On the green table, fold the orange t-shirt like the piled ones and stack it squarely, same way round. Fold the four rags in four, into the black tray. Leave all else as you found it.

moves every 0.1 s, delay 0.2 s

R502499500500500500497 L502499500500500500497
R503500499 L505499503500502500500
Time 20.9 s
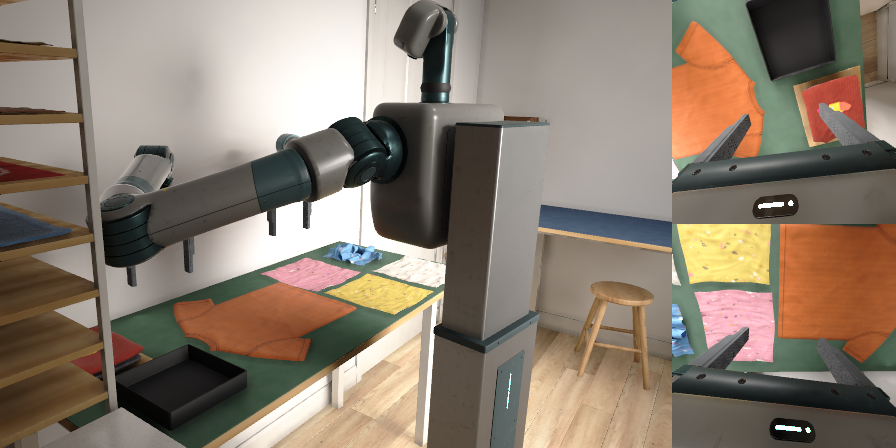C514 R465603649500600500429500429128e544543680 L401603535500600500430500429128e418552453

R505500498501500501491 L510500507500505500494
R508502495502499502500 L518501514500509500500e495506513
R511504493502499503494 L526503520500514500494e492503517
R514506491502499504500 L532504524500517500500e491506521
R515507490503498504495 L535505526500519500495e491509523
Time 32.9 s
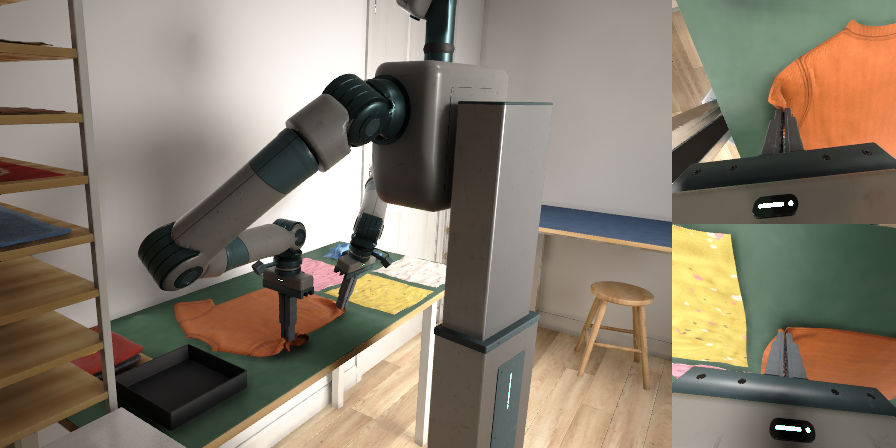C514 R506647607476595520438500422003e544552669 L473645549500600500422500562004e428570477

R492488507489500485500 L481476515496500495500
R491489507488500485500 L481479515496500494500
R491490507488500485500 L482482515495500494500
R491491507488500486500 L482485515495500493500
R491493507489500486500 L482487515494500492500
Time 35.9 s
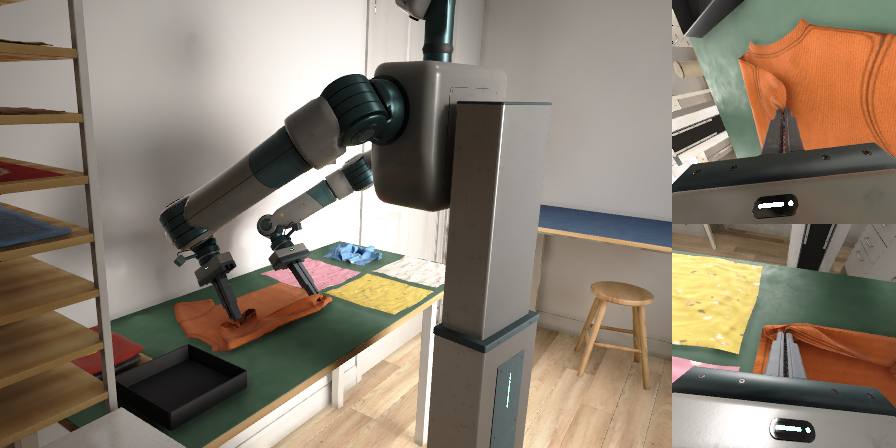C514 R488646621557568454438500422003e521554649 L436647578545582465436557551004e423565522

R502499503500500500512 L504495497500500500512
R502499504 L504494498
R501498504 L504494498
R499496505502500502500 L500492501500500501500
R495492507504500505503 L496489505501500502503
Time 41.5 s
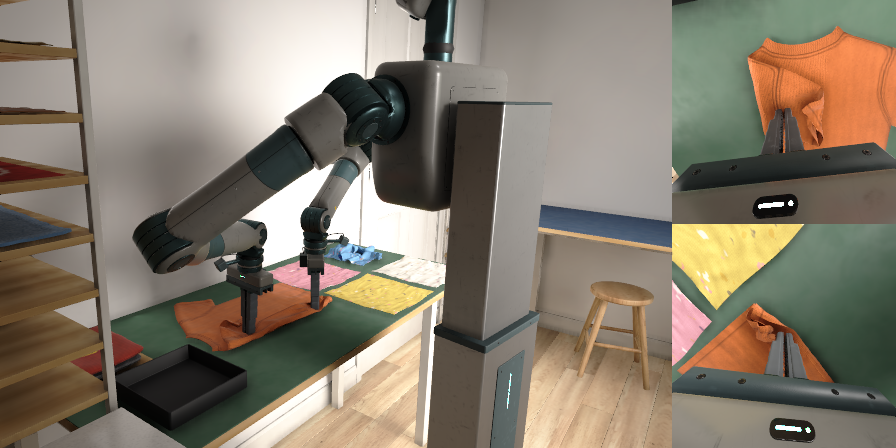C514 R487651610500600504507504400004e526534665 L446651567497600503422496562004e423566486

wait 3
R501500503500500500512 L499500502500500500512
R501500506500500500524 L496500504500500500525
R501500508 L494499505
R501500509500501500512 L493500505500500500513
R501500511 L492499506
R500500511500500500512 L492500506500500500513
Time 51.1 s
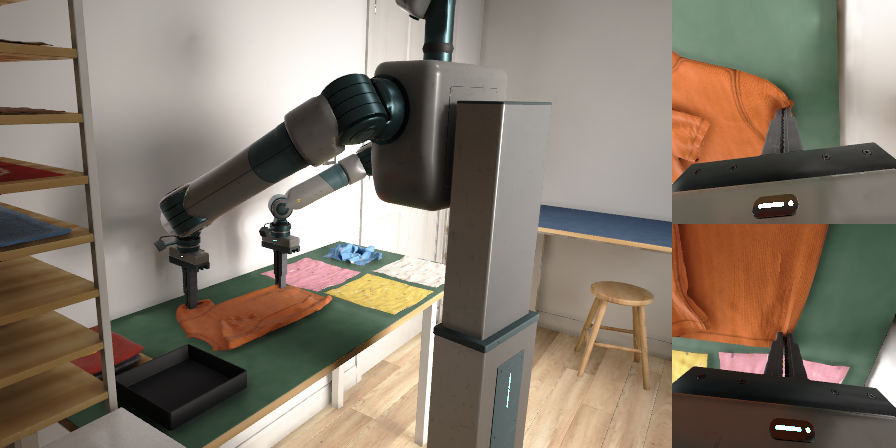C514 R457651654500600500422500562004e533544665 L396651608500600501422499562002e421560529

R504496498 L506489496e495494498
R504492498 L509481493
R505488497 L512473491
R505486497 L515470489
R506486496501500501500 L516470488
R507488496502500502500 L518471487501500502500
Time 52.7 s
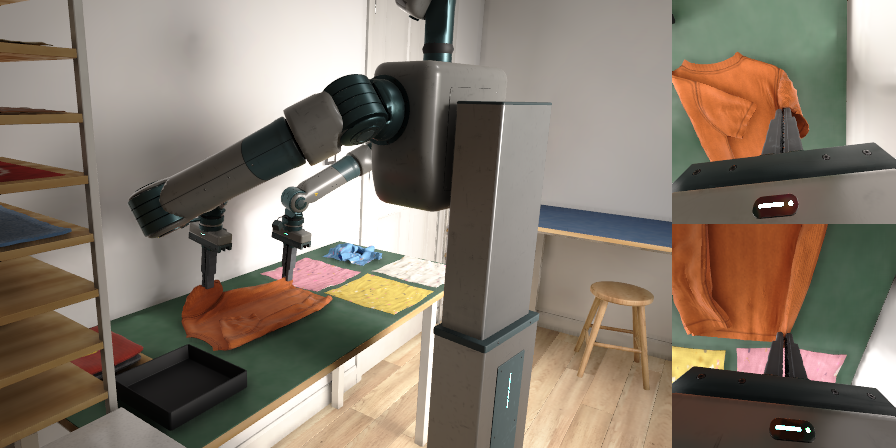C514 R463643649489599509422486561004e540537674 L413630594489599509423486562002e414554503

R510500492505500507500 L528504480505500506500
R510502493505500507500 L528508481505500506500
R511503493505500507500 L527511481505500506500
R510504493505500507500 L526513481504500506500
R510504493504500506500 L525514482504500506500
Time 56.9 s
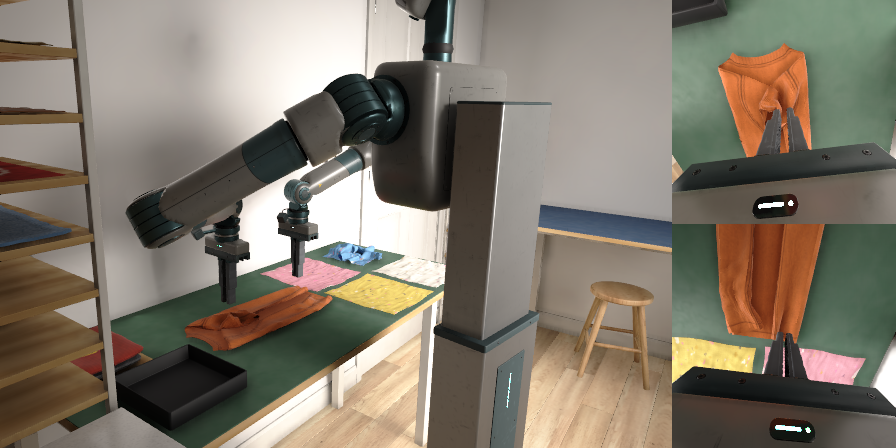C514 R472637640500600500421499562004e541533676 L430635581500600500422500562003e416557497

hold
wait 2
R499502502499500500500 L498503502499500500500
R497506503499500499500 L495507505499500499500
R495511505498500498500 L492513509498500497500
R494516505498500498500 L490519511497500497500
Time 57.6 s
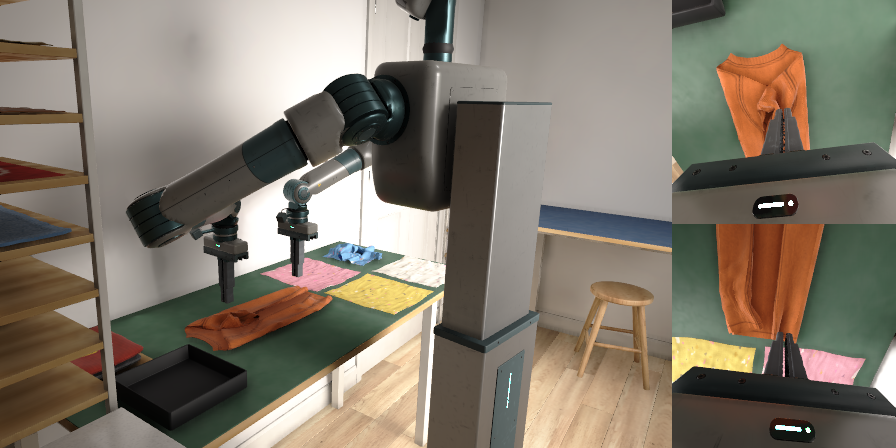C514 R472637640500600500421500562004e541533676 L429635581500600500422500562003e416557497

R495521505498500498500 L492523509497500497500
R497524503 L495526506498500497500
R499525502499500499500 L498525503
R500523501 L500524501
R501520500 L500519500
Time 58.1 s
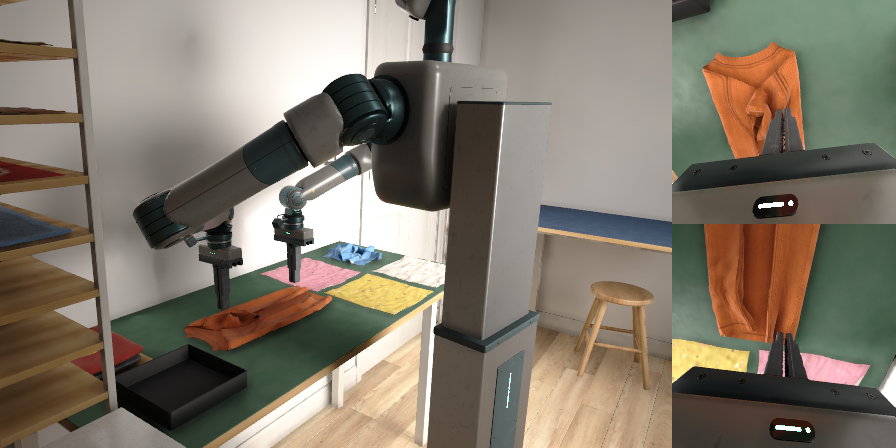C514 R470643642503600497422504562004e539538673 L425643585504600497422505562003e417560503

R501515500 L501515500
R501509500 L501509500
R502505500500500500506 L502505500500500500515
R503502499 L504501498
R504501498500500500506 L507500495500500500515
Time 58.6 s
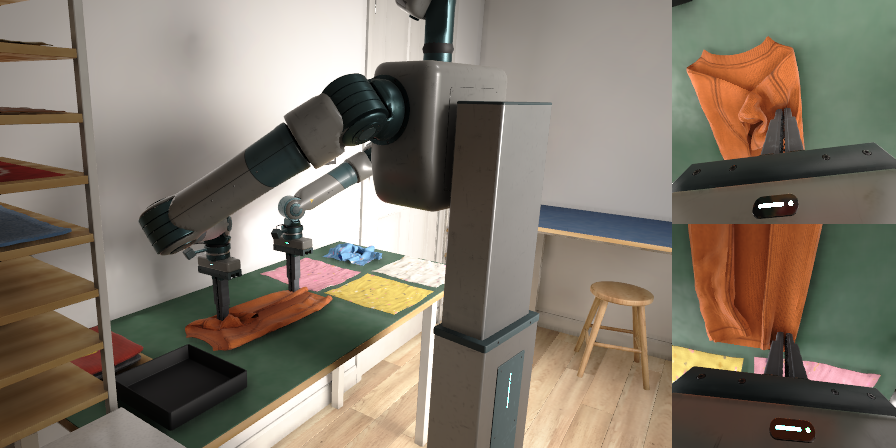C514 R469650642503600497422504562004e538543670 L425650585505600497422506562003e419563504

R504501497 L509500493
R505501497500500500506 L510499493500500500515
R506501497 L511499492
R506500497500500500505 L511499493500500500515
R506500496 L511499492
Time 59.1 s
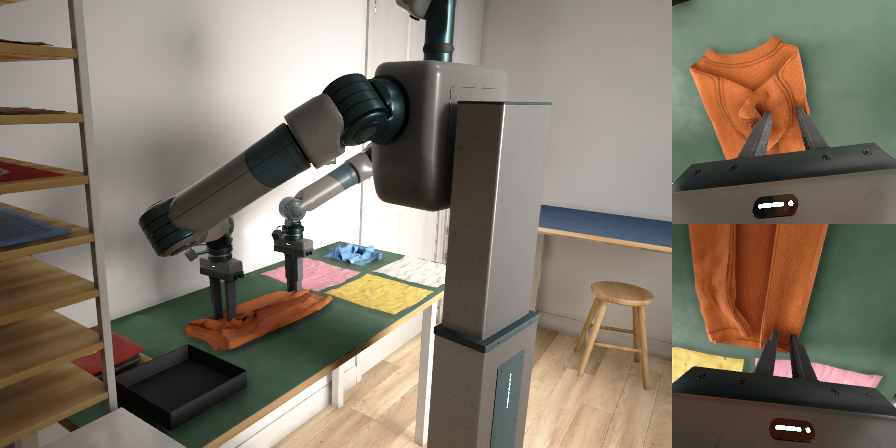C514 R470651642503600497421504562022e538543670 L427650583505600497422506562047e420563503

R506500496500500500506 L511499492500500500515
R506501496 L511499492
R506501497500500499506 L511499492499500500516
R507501497 L511499492
R506500497500500499506 L511499492500500500515
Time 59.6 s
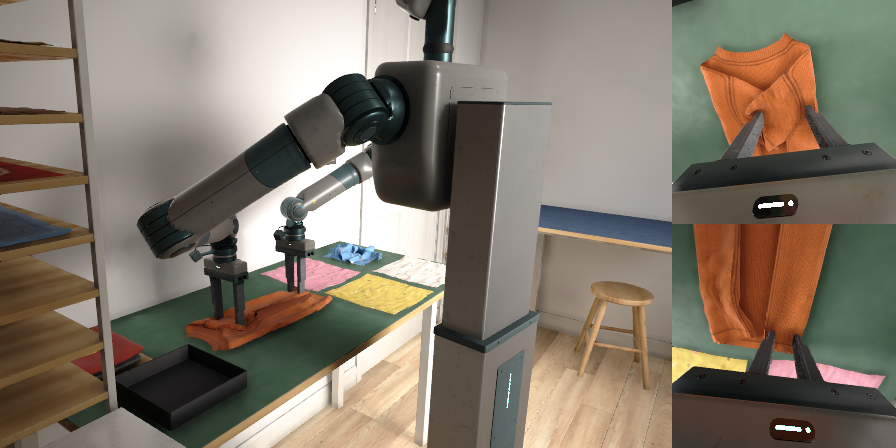C514 R471651641503600497421504562033e539543671 L431650581505600497422506562077e420564500

R507500497 L511499492500500500500e499498496
R506500497500500500505 L511499492500500500514
R507500497 L511499492
R506500497 L510499493
L508499495
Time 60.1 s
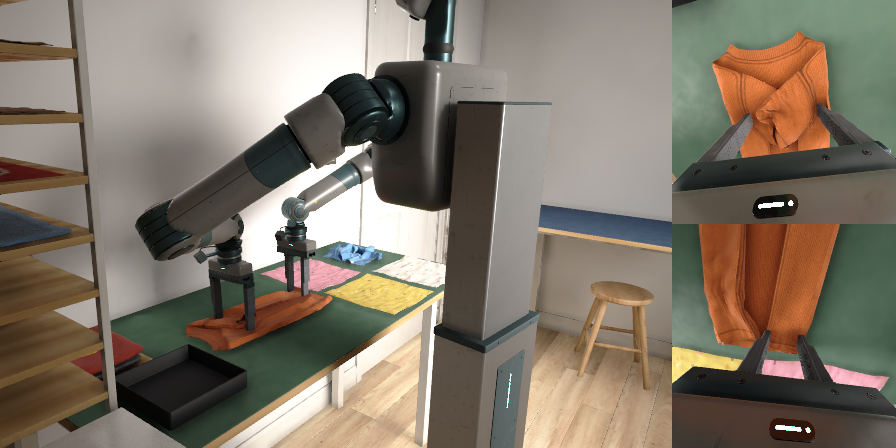C514 R473651639503600498421504562050e539543671 L434650578505600497422506562121e420563498

R504500498
hold
hold
hold
hold
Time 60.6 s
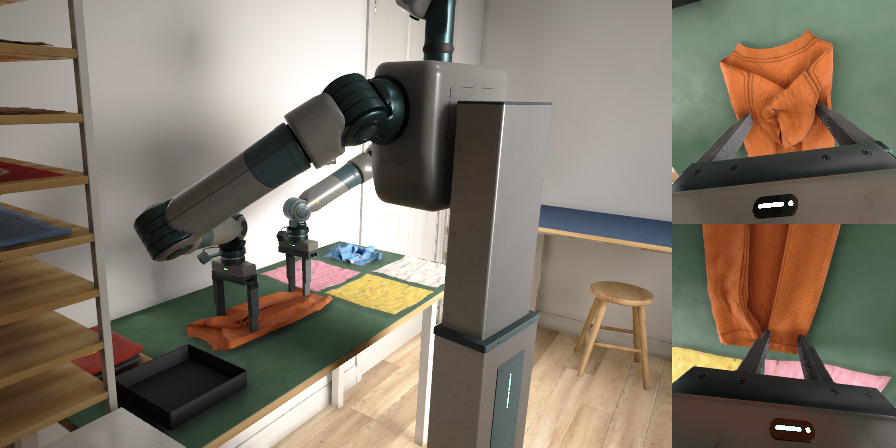C514 R474651639503600498421504562050e540543672 L437650576505600497422506562121e420563496

R502492499e498494501 L501490499
R502484499e498488504 L501481499500500500497
R501475500500502500500 L501471500500499500500
R501472500500504501497 L501467501500496500493
R501475500501509503500 L502470504499491500500
R503483498501514506500 L502477506498485500493
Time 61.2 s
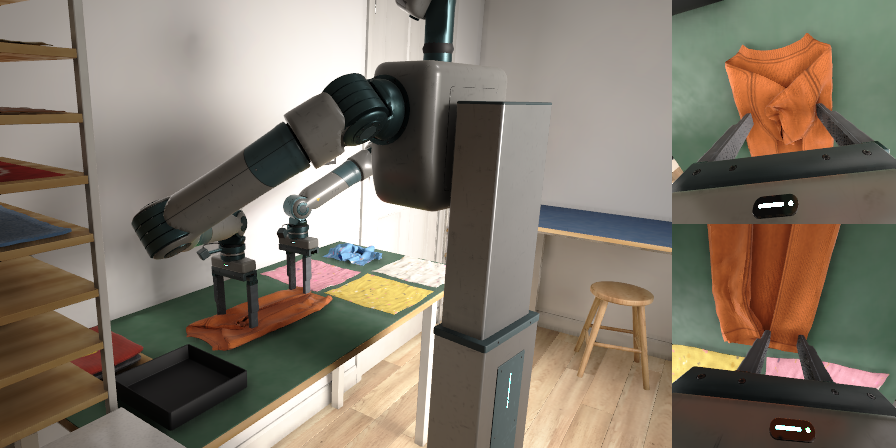C514 R474648639503600498422504562050e540540673 L437646575505600497422506562118e419562495

R505489497502518507500 L504483511498481500500
R508492495502521508500 L505487517498479501493
R511494493503522508500 L506489522498479501500
R513494492503522509497 L507490527498479501493
R515495491503522509500 L508491531498479501500
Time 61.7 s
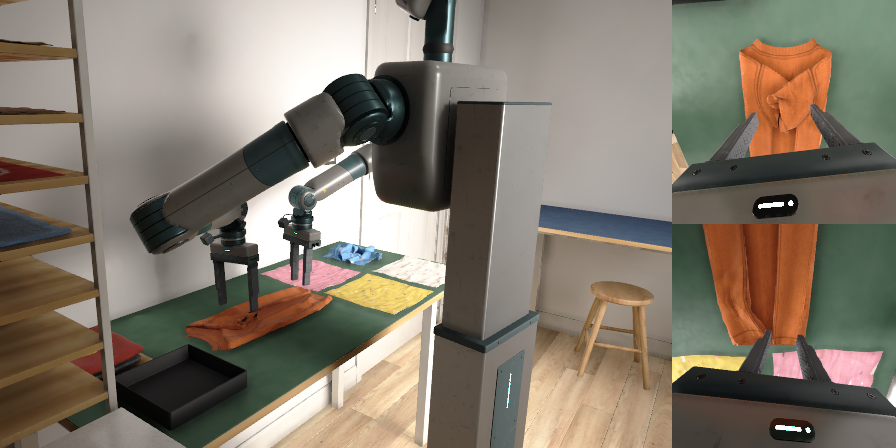C514 R475641638496600500434498575047e544537676 L437637578506600496412507547097e418560498

R516495491502521509500 L509492534498478500494
R517496490502521508500 L511493536498478500500
R517497491502521508500 L511494537499478501493
R517498490503522508500 L512495538499478501500
R516498491503522508497e513518498 L513496538499478501493
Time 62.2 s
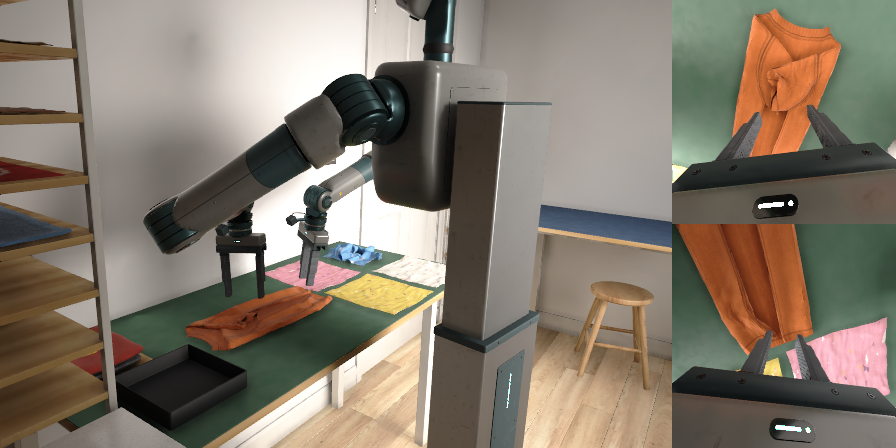C514 R480639635486599506458488590044e552541679 L440634590506600495402507520084e420564510

R515497491503522508500e511517497 L514497537498478501500
R513497492503522509500e510518496 L515498537498479501494
R511498493501522508500 L516499535497479500500
R510499494499522508500 L517500534497478500494
R509500494497521508500 L519501534496478499500
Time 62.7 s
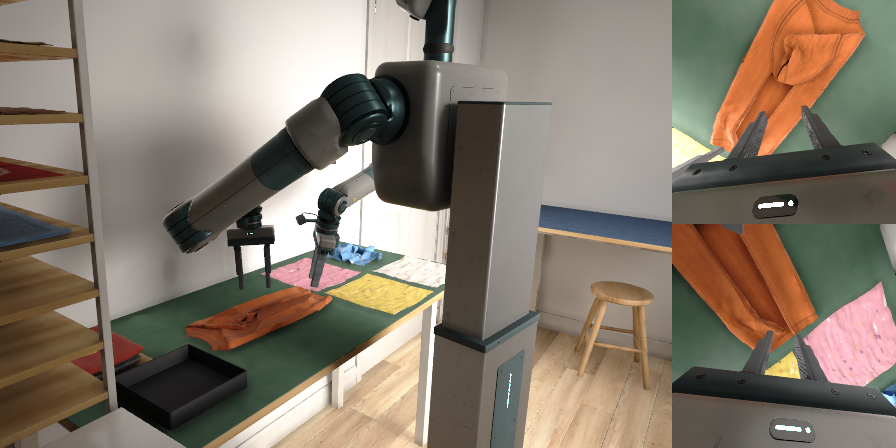C514 R485638631479597515487482598041e557547678 L445633604507600495401506491064e425567524

R508501494497521508497 L521502534495478499494
R508502494496521508500 L523504535494478499500
R507502494496522508500 L524506536494478499494
R507502495496522508500 L525507537494477499500
R507503495496521508500e513519492 L526508538495477499493
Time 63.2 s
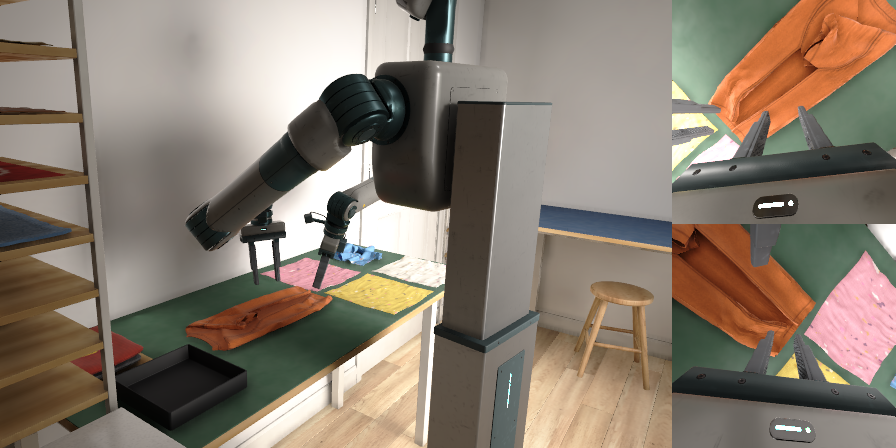C514 R489639629474595519517485597038e563555676 L452634618510599491408506462052e433570540

R506504496496521508500 L528510539495477499500
R505504496496521508497 L529511539495478499496
R505504496497520507500 L528511537495480499500
R504503496497517506500 L525510533496482499500
R503503497498514505500 L521508526497486500500
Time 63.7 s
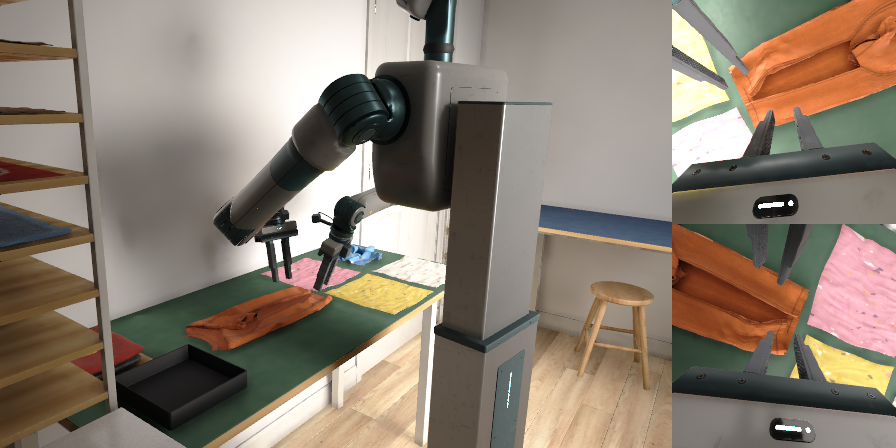C514 R491640627470593522545493589036e568563673 L463637632515598486423503436035e446572556

R502502498498510504500 L516506520498489500500
R501501498499507503500 L511503512
hold
L502500501
hold
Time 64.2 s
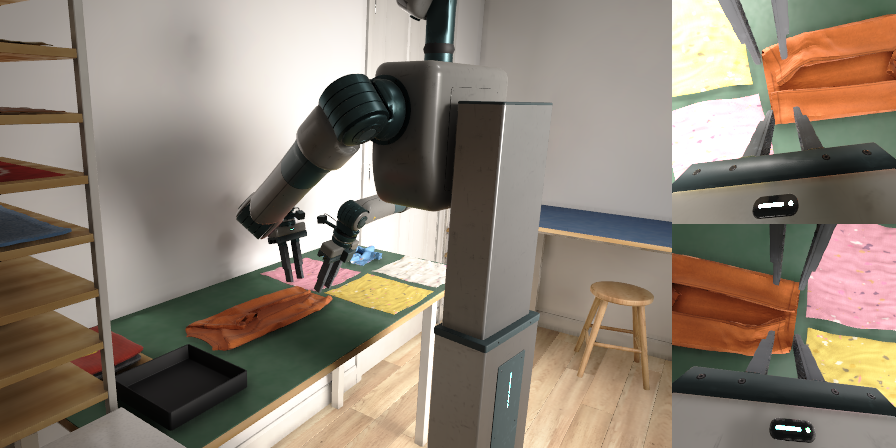C514 R492641627468591525561500579035e572569670 L471641642518597485437500423035e456570568

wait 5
R500499498 L499499498
hold
hold
hold
hold
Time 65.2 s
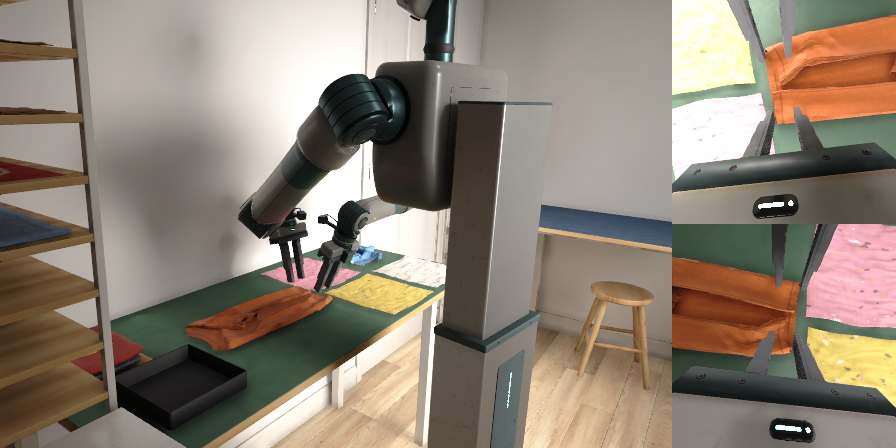C514 R492641626468591525562500578035e572569669 L471641643518597485437500422035e456570568

R501503499499500499503 L500502500500500501500
R502506498497500499509 L500507500499500502508
R504512498494500498500 L500513501499500504500
R505516498493500498500 L501517501498500505500e509497511
R504518498494500498500e507499502 L501519501e509498510
R503518498 L500518500499500503500
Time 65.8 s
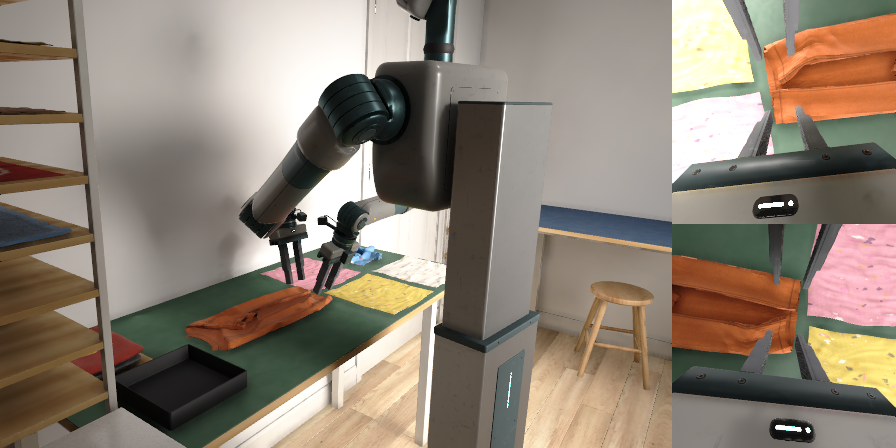C514 R492643626469592523562501578044e573569670 L471643643517597484437498422043e457570569

R501515498 L499515499
R500511498499500500500 L500511499
R500507498
hold
hold
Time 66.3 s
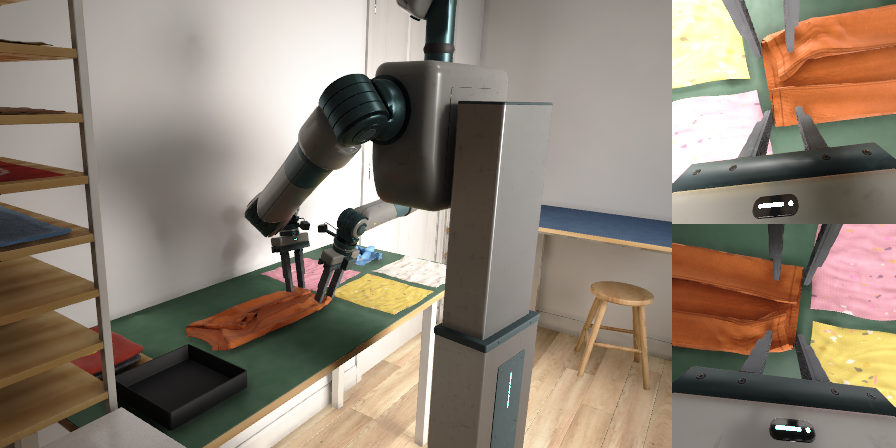C514 R493650626470594518562505578044e575570669 L471650644513598483437495422043e460570571

hold
R499501498500500500495 L499500497500500500494
R498501497500500500490 L498500496500500500490
R498501496 L497499495
R498500496500500500493 L497499495500500500493
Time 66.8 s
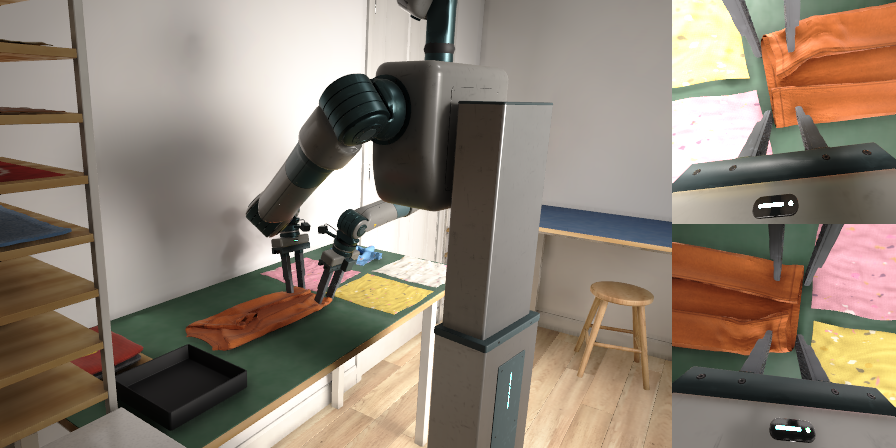C514 R493650626470594518562505578039e575571669 L471651644513598483437495422044e460570571

R497500495 L497499495
R497500495500500499494 L497499495501500500494
R497500494 L497499494
R497500494500500500494 L497499494500500500494
R497500494 L497499494
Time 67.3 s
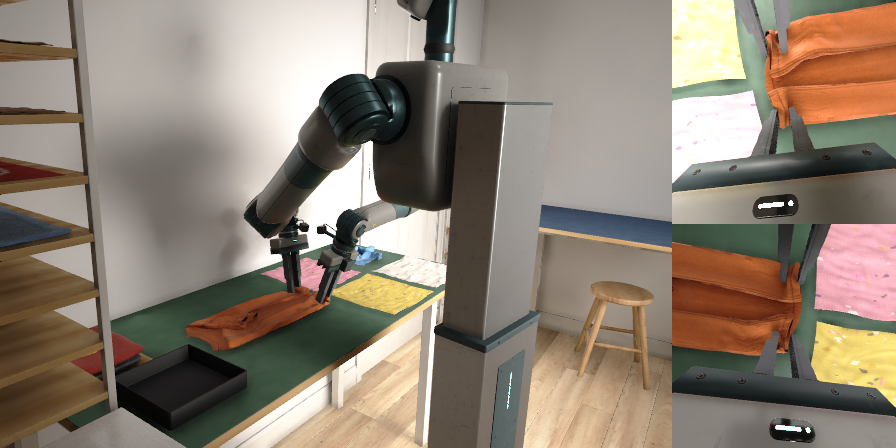C514 R492650625470594517562506578021e574571669 L470651642513598483437494422021e459571570

R497500495501500500495 L498499495500500500495
R497500495 L497499495
R497501495500500500495 L497500494500500500495
R497500494500500500495 L497500494500499500495
R497500494 L497499495
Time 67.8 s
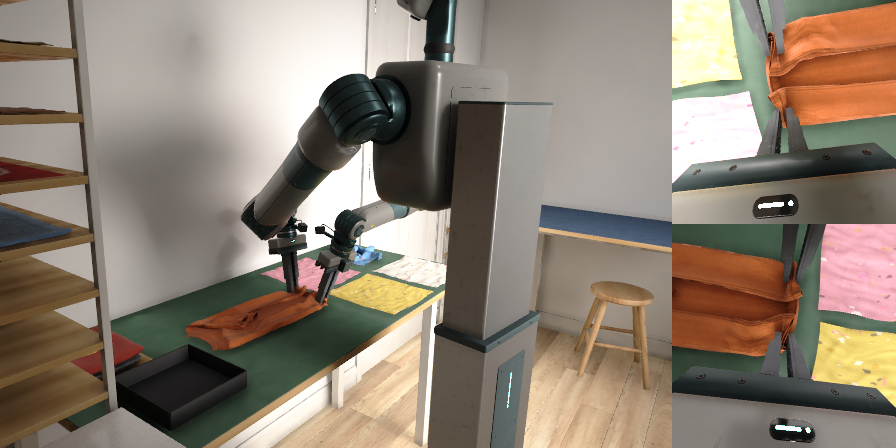C514 R491650623470594518562505578011e572572668 L469650641513598483437495422010e458572568

L498499496
L498499497500500500500
R499501498500500500490
hold
hold
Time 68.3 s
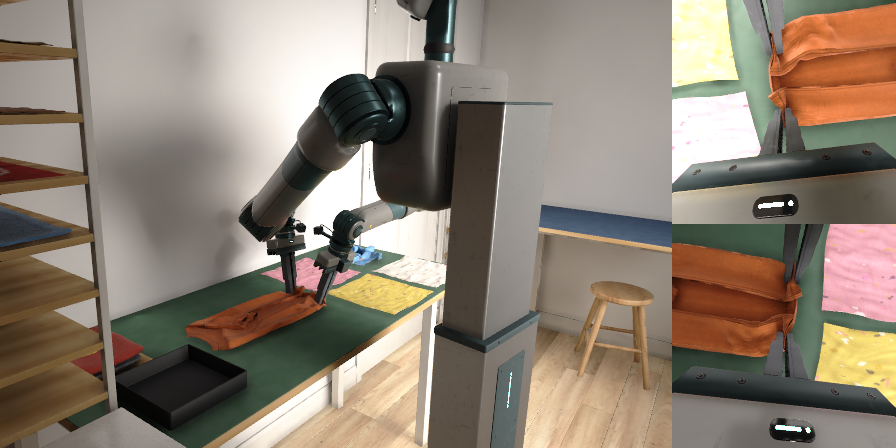C514 R490650622470594518562505578005e571572667 L468650640513598483438495422006e457572566

R498496496 L498494496
R496490493 L496489493
R493482489 L493480489
R490475486e480493499 L491474486
R488471483 L489470483
R487470481 L487469481
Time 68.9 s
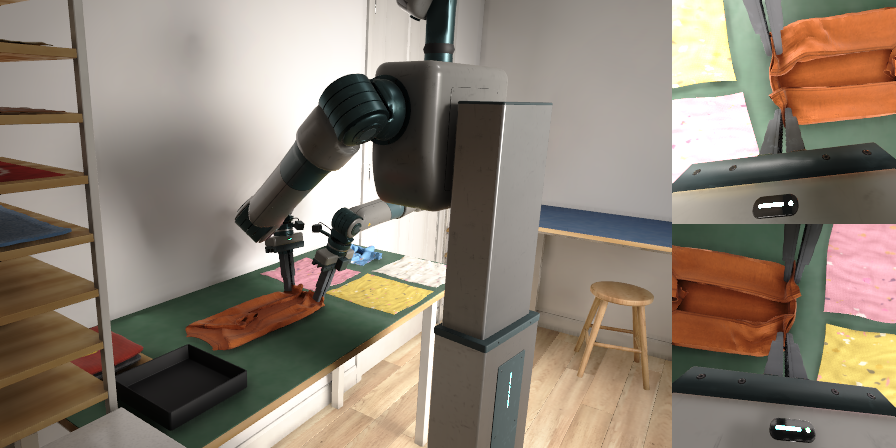C514 R488647620470594518562505578004e570572666 L466647638513598483438495422006e455572565

R487470480501500499500 L486469480501500499500
R486470479502500498500 L485469479
R485470478 L484470478502500498500e476493478
R484471477503500498500 L484471478e472488478
R484473477503500498500 L484473477502500498500e469484477
